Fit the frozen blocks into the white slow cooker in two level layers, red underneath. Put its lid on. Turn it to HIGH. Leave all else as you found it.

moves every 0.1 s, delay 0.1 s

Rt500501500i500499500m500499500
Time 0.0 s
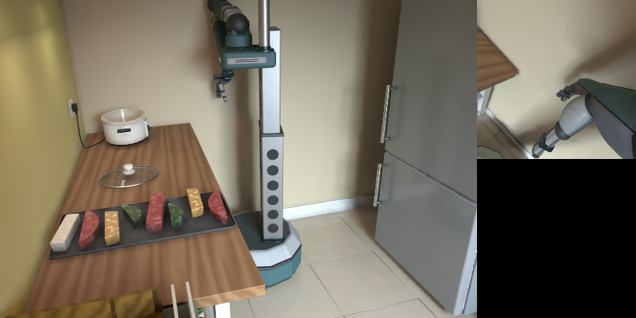C523 R470637821500600500463500593096t515488623i521606624m504606625e469506834

R496499501500499500500t500512501i500488501m500488500
R489499502500496500500t500511501i500487501
R479497499500492499500t500513501i500487501m500488500
R469495493499487499500t500506500i500495500m500495500
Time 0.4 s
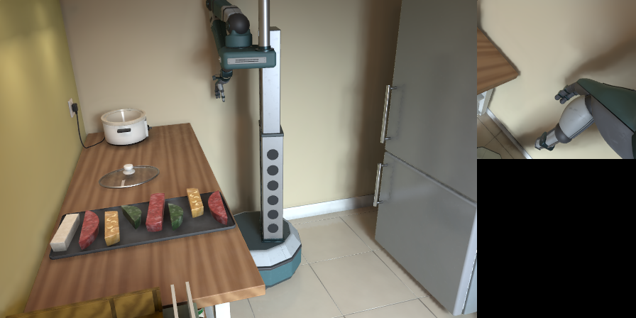C523 R467636822501600500459500591082t515498624i521594625m504596625e467505833

R461493488499484499500t500505500i500497500m500495500
R454492486499482499500t500505500i500498500m500498500
R451491482499481499500t500513500i500492500m500495500
R452490478499481499500t499500500i500500499m500499500
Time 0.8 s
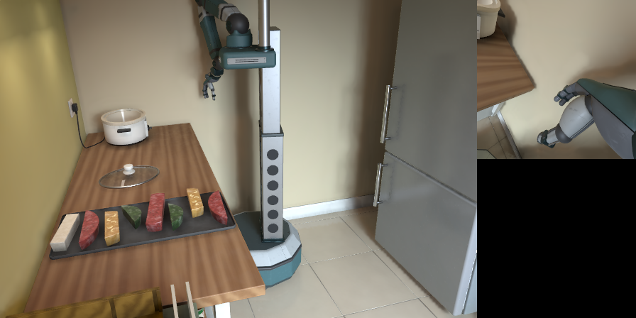C523 R449633818503600499438502579070t515505624i521589626m504591625e453498823

R454489472499481499500t500497500i500502500
R457488467499481498500i500504500
R460488463499481498500
R462488459499482498500
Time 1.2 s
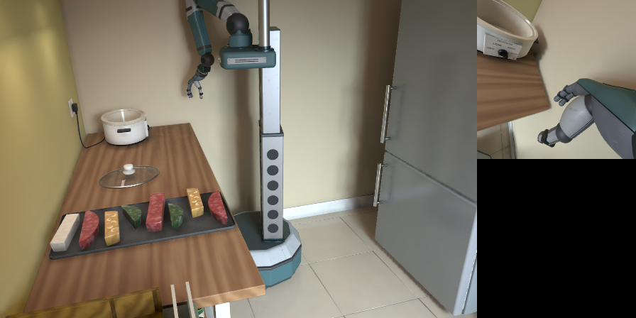C523 R432629808505600499421505561069t515505625i521589625m504589625e441489806

R465487455499482498500
R468487452499481498500
R472486449499481498500
R476486447499482498500
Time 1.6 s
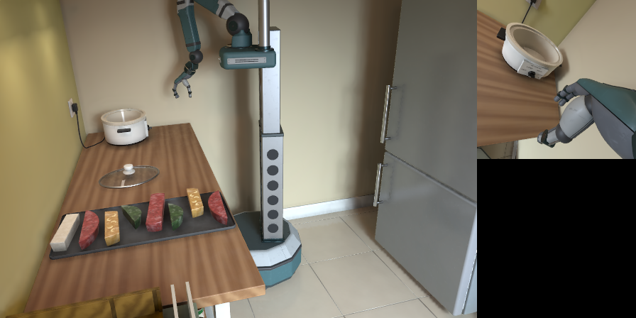C523 R416623789509600500406509533070t515505625i521589625m504590625e435481787

R479486446499482498500
R483486445499482498500
R488486443500482498500
R491486442500482497500
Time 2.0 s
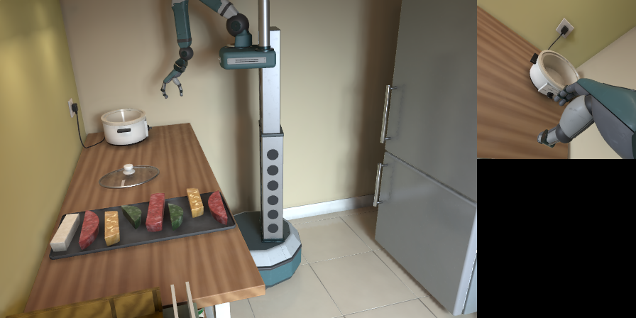C523 R407617767512599503401512507070t515505625i521589625m504590625e435474768

R495486442500483497500
R498486441500483498500
R503486442500483498500
R506485442500483497500
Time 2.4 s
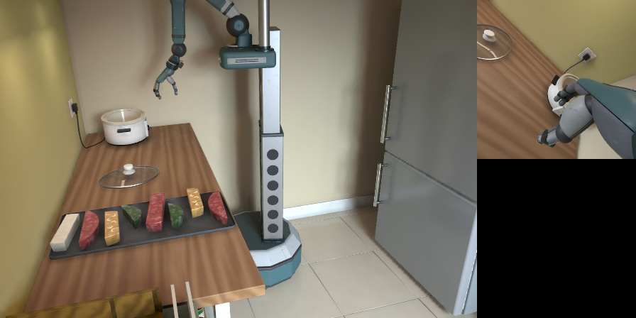C523 R404611743515599507403516481070t515505625i521589625m504590625e440468753

R511485442501483497500
R515486443501483498500
R518486444501483498500
R520485445501484497500
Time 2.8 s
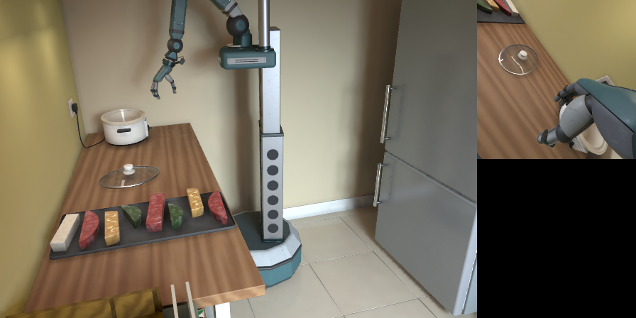C523 R408604720516598513412520457070t515505624i521589625m504590625e448464740

R522486449501485498500
R521487454501486498500
R517491464501490498500
R512494476500494499500
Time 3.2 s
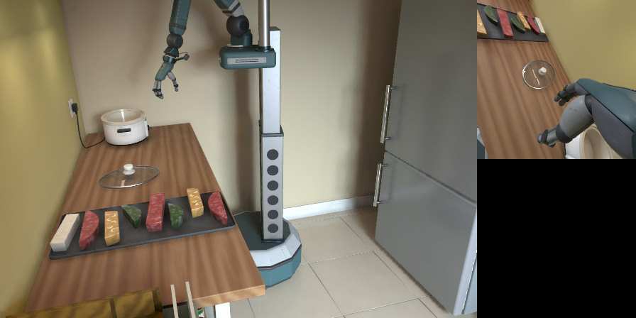C523 R415599700516597519424524439070t515505625i521589625m504590625e456461732

R507497487500497500500
R503499495
R501500498500500500500
hold
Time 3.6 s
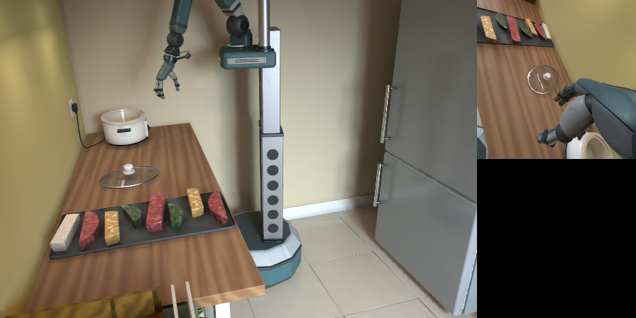C523 R417597695515597519427524436070t515505624i521589625m504590625e459460729

hold
R502500497500499500500
R506500493499498500500
R511499484499496501500
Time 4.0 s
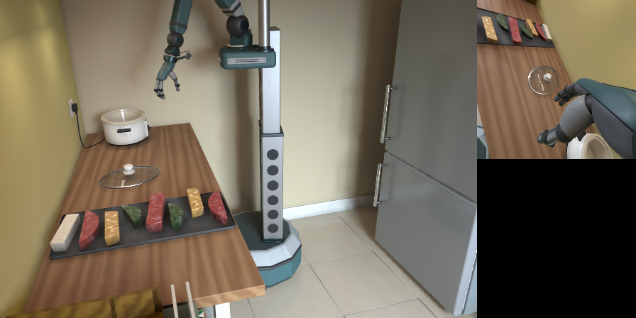C523 R417598694515597519428524435070t515505625i521589625m504590625e459460729

R517499474498494501500
R523499465497492501500
R527500460497491501500
R529500456496490501500
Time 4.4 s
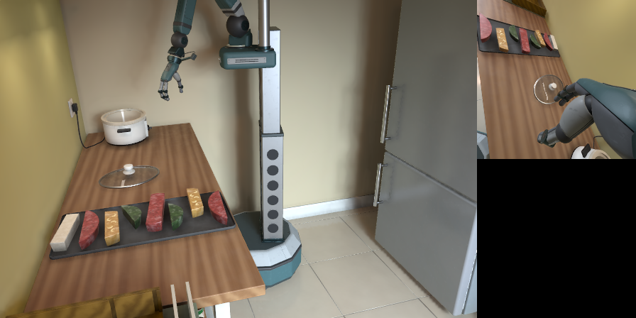C523 R423597684512598518433522429070t515505625i521589625m504590625e462461725

R530499455496490501500
R529499458496491501500
R527499462496493500500
R521500471497495500500
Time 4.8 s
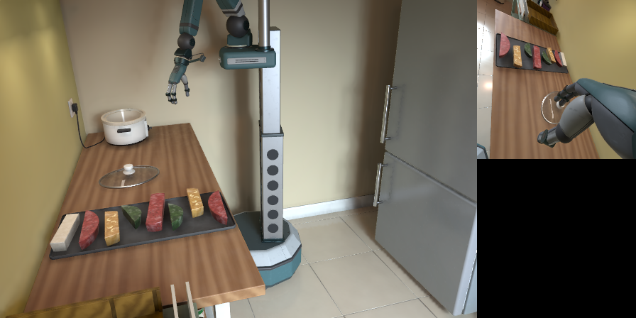C523 R435597663508599514445516418070t515505625i521589625m504590625e467462717

R514500481498497500500
R508499489
R504499496499499500500
hold
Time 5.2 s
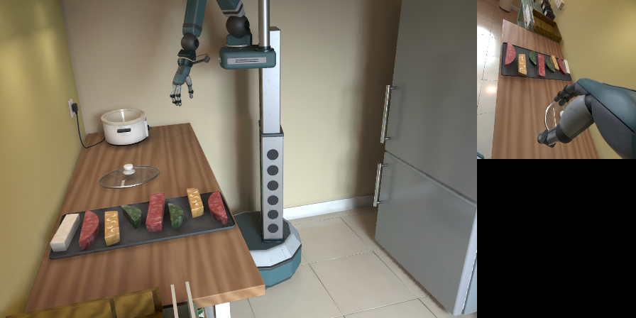C523 R440597656507599512448514416070t515505625i521589625m504590625e470464713

R501500500500500500500
R500500500
B500500503
B500500510
B500500520
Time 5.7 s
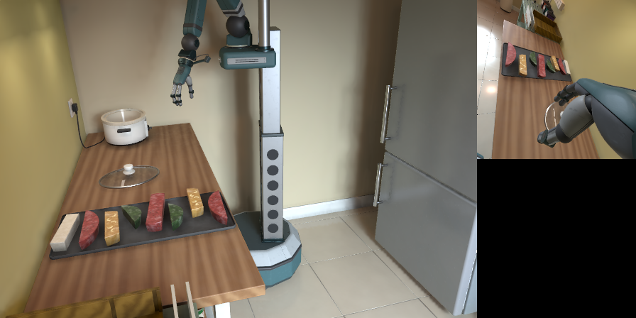C523 R440597656507599512449514415070t515505625i521589625m504590625e470464713

R501500500 B500500531
B500500541
R501500500 B500500549
B500500557
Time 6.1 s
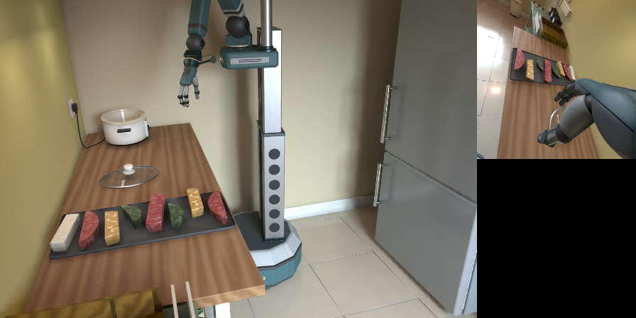C523 R450597650506599512456514411070t515505625i521589625m504590625e475464709

B500500564
B500500569
R501500500 B500500574
B500500578
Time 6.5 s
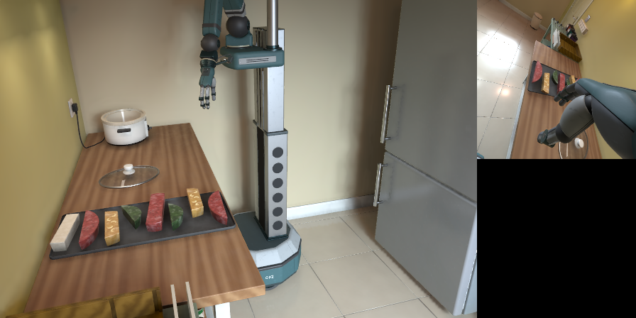C523 R468597641504599513471514405070t515505624i521589625m504590625e484464703

B500500580
B500500581
B500500580
B500500579
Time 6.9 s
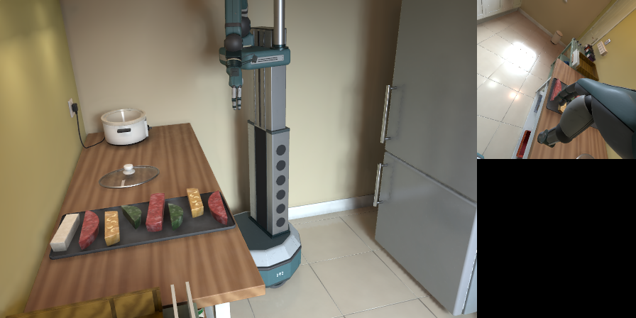C523 R500597633501599514497514401070t515505625i521589625m504590625e498464697

B500500575
B500500571
B500500567
B500500560
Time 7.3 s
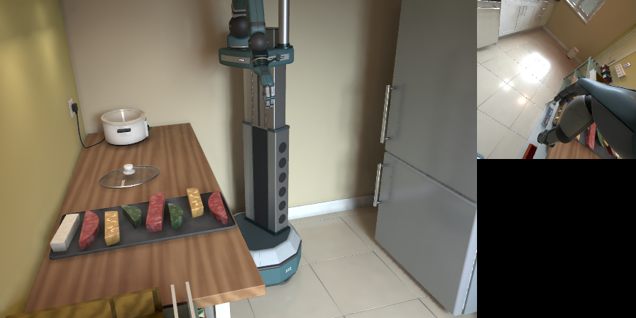C523 R529597634497599514519514403070t515505625i521589625m504590625e513464696

B500500551
B500500543
R499499500 B500500535
B500500525
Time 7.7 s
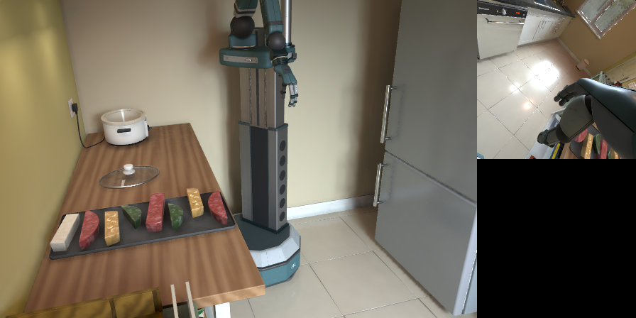C523 R549597638495599513535514407070t515505624i521589625m504590625e523464696

R499500500 B500500514
hold
R499500499
hold
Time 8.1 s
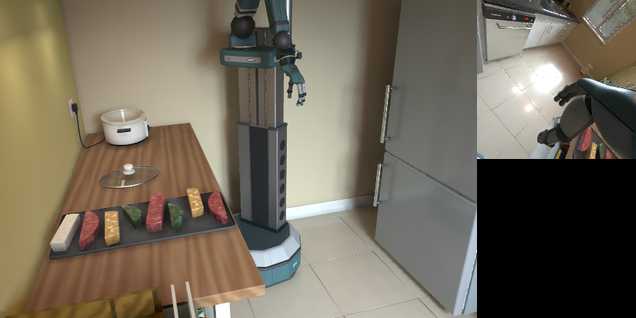C523 R555597640494599513539514409070t515505625i521589625m504590625e526464697

hold
hold
B500500501
B500500507
B500500516
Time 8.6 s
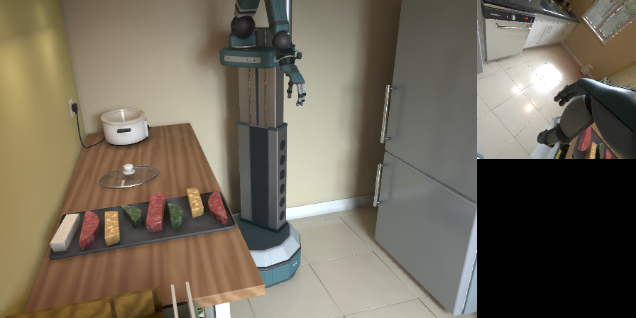C523 R555597639495599513539514409070t515505625i521589625m504590625e526464697

B500500527
B500500537
R501500501 B500500546
B500500554
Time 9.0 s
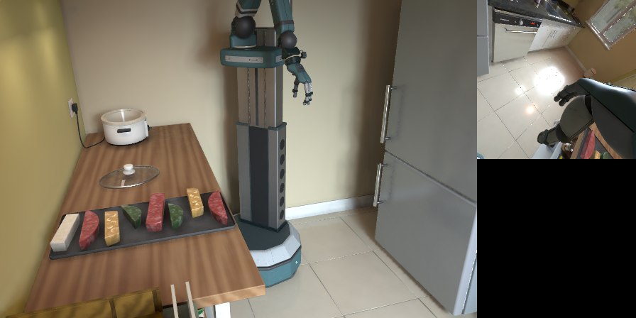C523 R563597643494599512546514412070t515505625i521589625m504590625e530464698

B500500562
B500500567
B500500573
B500500577
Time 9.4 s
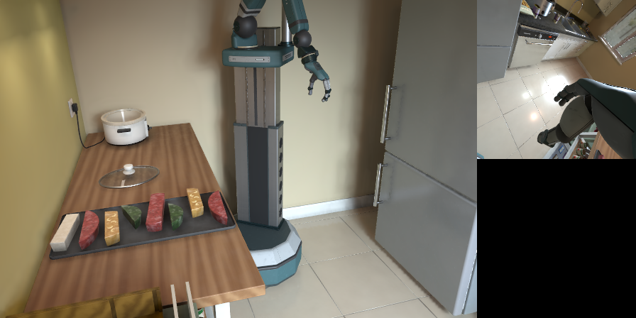C523 R583597654492599511561514422070t515505625i521589625m504590625e541464702

B500500579
B500500580
B500500581
B500500580
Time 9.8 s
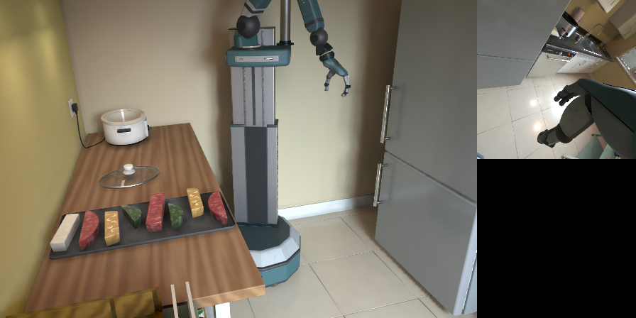C523 R603597670489599509575514436070t515505625i521589625m504590625e553464710

B500500578
B500500574
B500500569
B500500562
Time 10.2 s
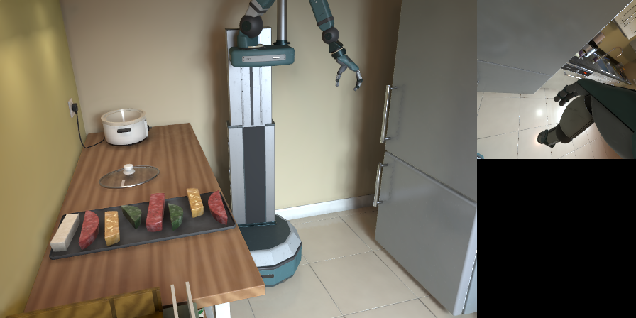C523 R623597697487599506590514458070t515505625i521589625m504590625e563464721

B500500555
B500500547
B500500539
B500500529
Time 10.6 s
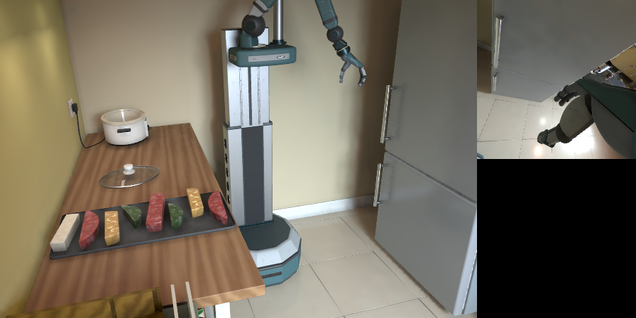C523 R632597716487599504595514474070t515505625i521589625m504590625e569464730

B500500519
R500500499
B503500501
B509500499
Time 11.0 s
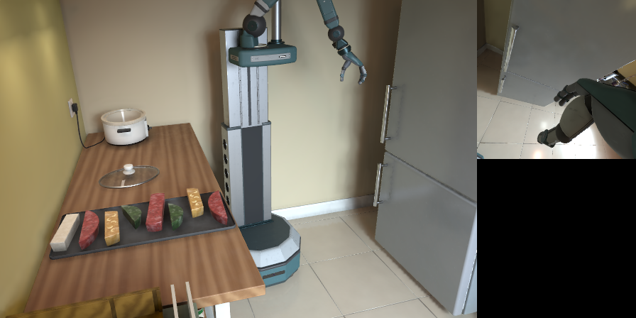C523 R634597724486599503597514480070t515505625i521589625m504590625e570464733

R500500499 B517500500
B525500500
B533500500
B540500500
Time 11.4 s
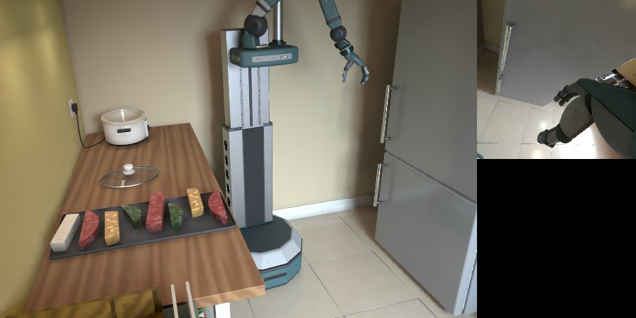C523 R636597718487599503597514480070t515505624i521589625m504590625e573464727

B546500500
B552500500
B558500500
B562500500
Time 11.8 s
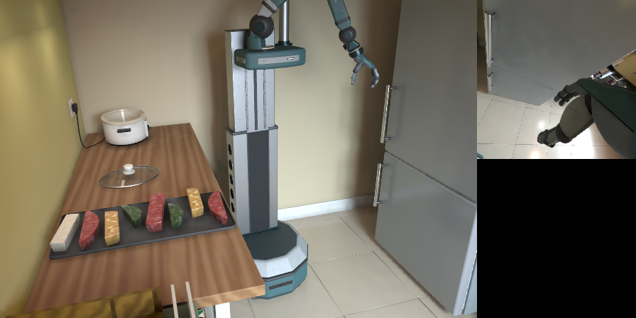C523 R643597699487599503597514480070t515505625i521589625m504590625e579464709

B565500500
B568500500
B571500501
B572500501
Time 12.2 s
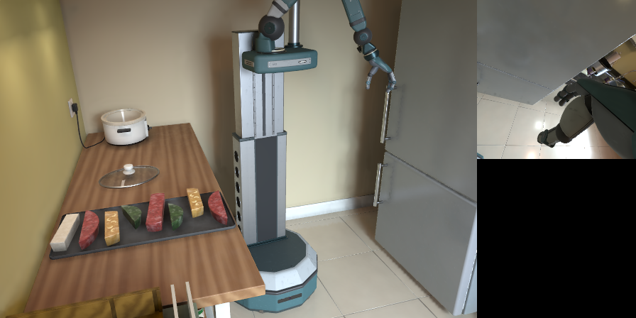C523 R652597673487599503597514480070t515505625i521589625m504590625e589464682

B572500500
B572500500
B570500500
B568500500
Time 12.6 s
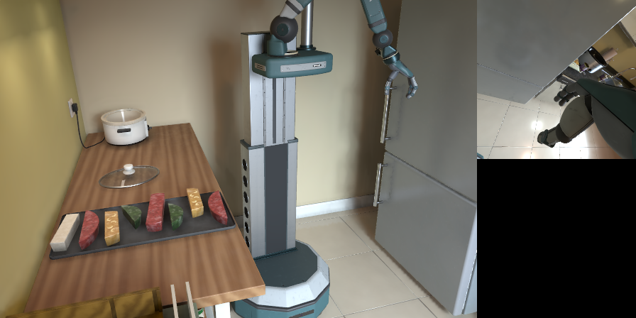C523 R663597644486599503597514480070t515505625i521589625m504590625e600464653

B564500500
B561500501
B556500501
B551500500
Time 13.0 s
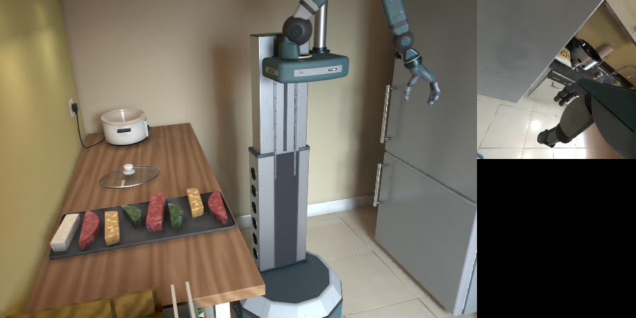C523 R673597617486599503597514480070t515505625i521589625m504590625e609464627

B545500500
B538500500
B531500500
B524500500
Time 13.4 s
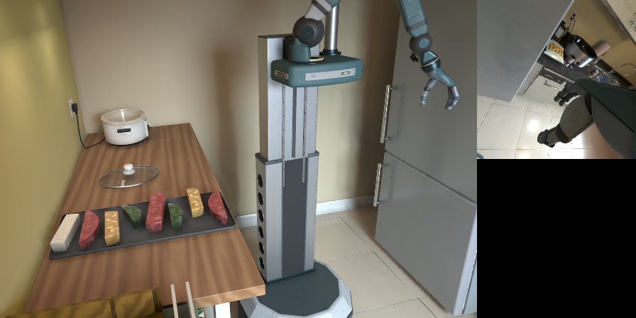C523 R680597599486599503597514480070t515505625i521589625m504590625e616464608

B516500500
B508500500
hold
hold
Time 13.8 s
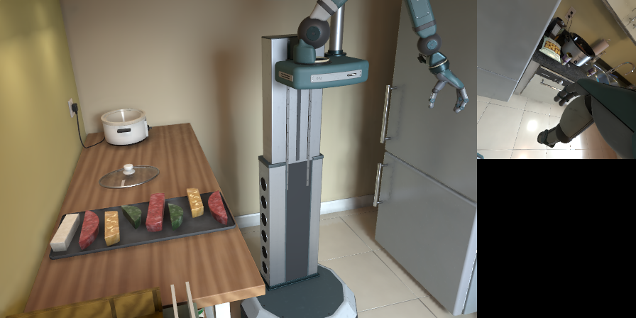C523 R683597591486599503597514480070t515505625i521589625m504590625e619464601

hold
hold
R500500498
R497500495500502500500
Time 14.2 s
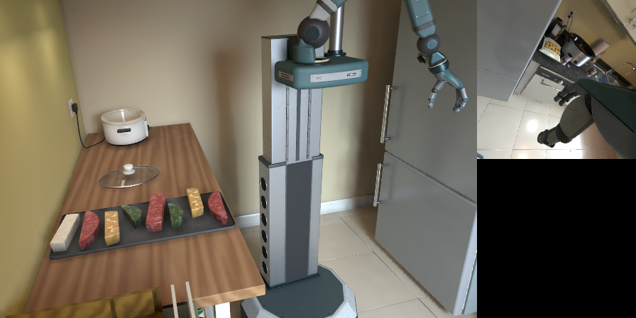C523 R682597592486599503597514480070t515505624i521589625m504590625e619464601

R492500489500504500500
R486500478500507499500
R480499467500510499500
R474500458501513499500
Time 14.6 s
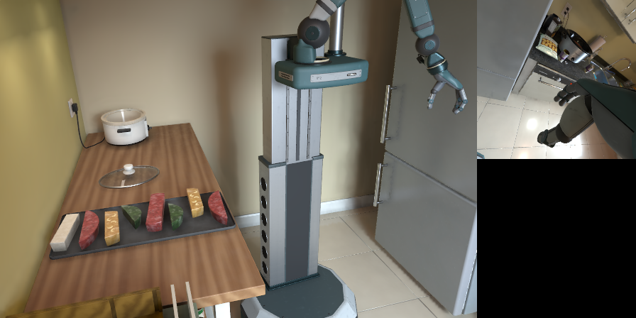C523 R679597587487599504596513474070t515505625i521589625m504590625e617463599

R471500453501515499500
R469500452500516499500
R467500452500516499500
R465500452500517499500
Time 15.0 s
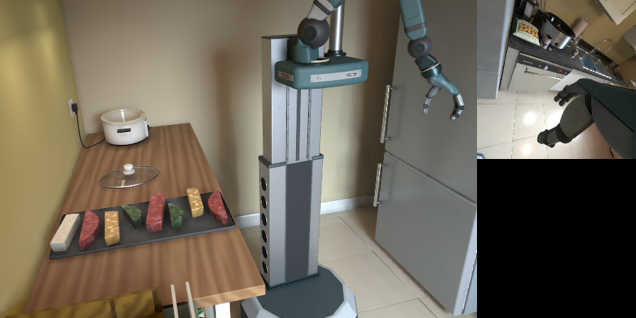C523 R669597572490599507590512457070t515505625i521589625m504590625e612461591

R465500452500517499500
R462500454500517499500
R460500456500517499500
R457500458500517499500
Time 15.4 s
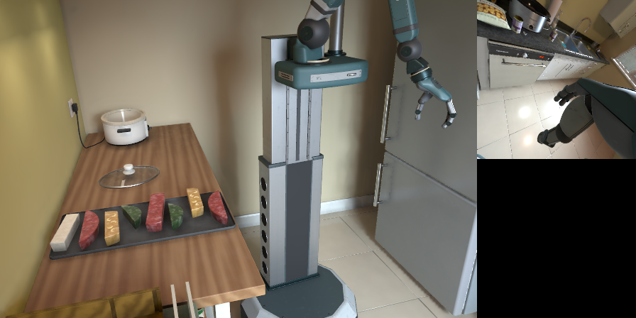C523 R652597551495599510574511434070t515505625i521589625m504590625e604460582

R455500460499518499500
R453500463499518499500
R451500465499518499500
R450500468499518499500
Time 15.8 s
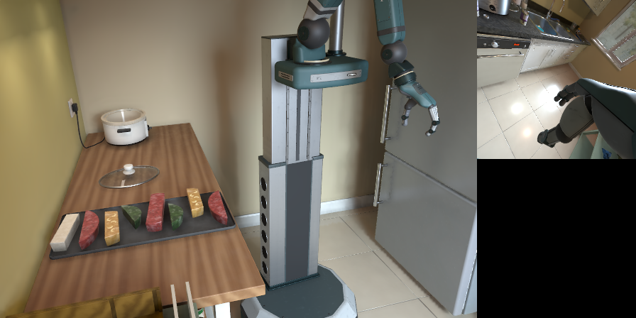C523 R633597536500599511555509417070t515505625i521589625m504590625e596459575

R448500470499518499500
R447500472499518499500
R445500475500519499500
R444500478499519499500
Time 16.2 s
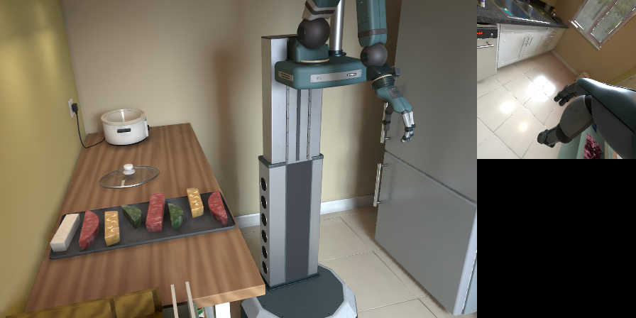C523 R613597525505599510531508405070t515505625i521589625m504590625e586459570

R443500481499518499500
R442500484499518499500
R441500487499519499500
R441500490499519499500
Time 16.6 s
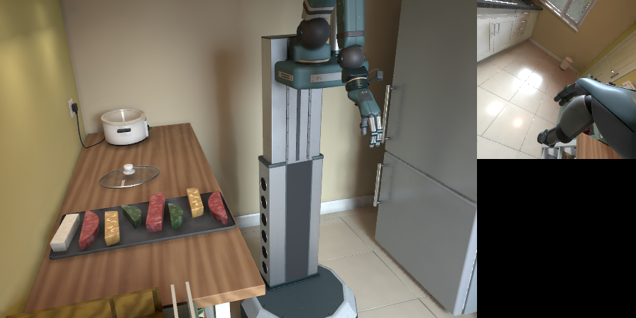C523 R590597518510599507504507400070t515505625i521589625m504590625e575459567

R441500493499518499500
R441500496499518499500
R440501499498519499500
R440501503498519499500
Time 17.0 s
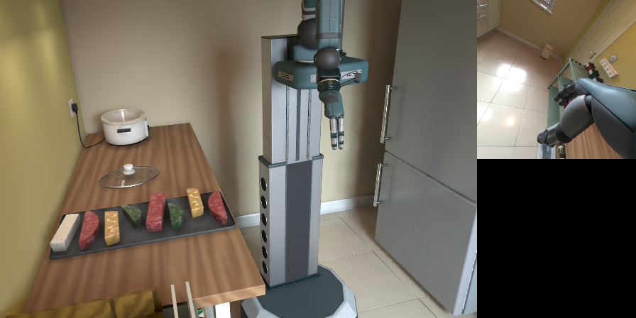C523 R566597515513599502477505403070t515505625i521589625m504590625e564459566

R441500506499518500500
R441500508499518500500
R441500511498519500500
R441500515498519500500
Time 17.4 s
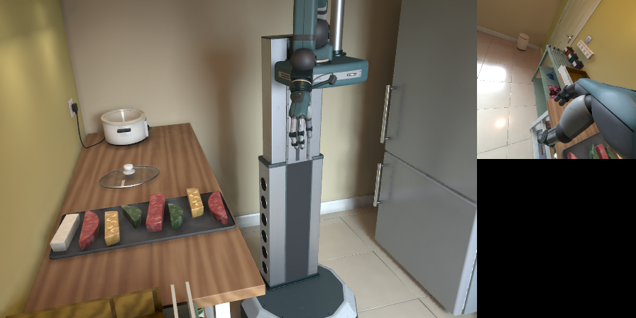C523 R543597518515599496451504413070t515505625i521589625m504590625e552459567

R443500517499519500500
R444500520499518500500
R445500523499518500500
R446500526498518500500
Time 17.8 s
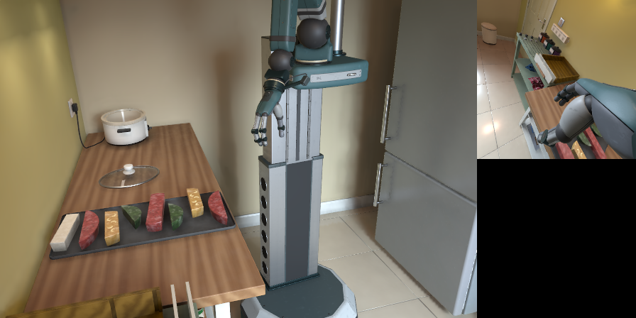C523 R520597525514598490429503429070t515505624i521589625m504590625e541460572

R448501529498518500500
R449501531499518500500
R450500532499518500500
R451500534498517501500
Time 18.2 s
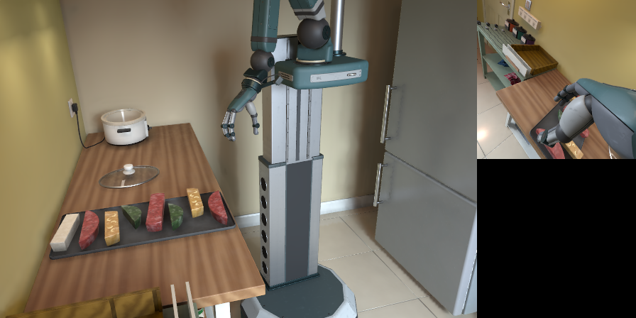C523 R499597537511598484413502450070t515505625i521589625m504590625e532460578

R453500535498517501500
R457500533499515501500
R463500528499512500500
R473500521500509500500
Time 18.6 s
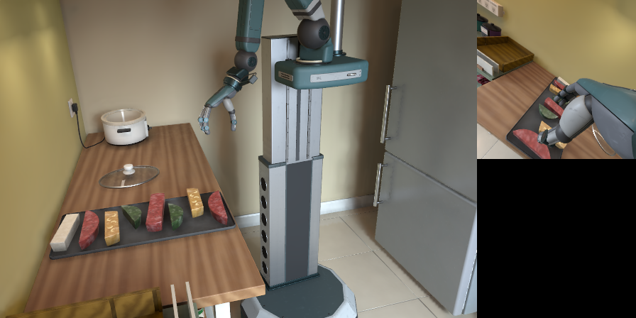C523 R480597551506598479404500473070t515505625i521589625m504590625e524461585

R483500514500506501500
R491500508
hold
R499500501500500500500
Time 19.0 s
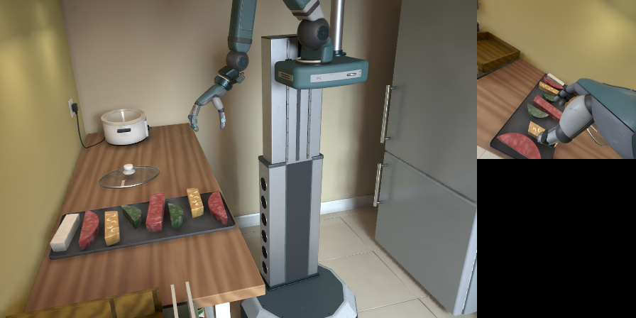C523 R473597557504597478402500482070t515505624i521589625m504590625e521462589

hold
hold
R500502500
R500507500e500507500
R500512500e501513501
